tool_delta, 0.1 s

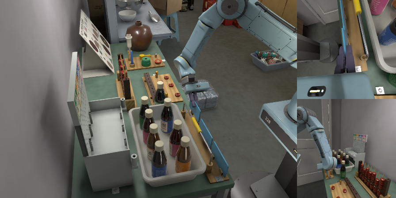R 184 632 783, 17 57 -80, -98 0 -20, 3. Base. Camera 726, -1 61 79, 100 2 0

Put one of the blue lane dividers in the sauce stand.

R538501474497500502497 B500500500
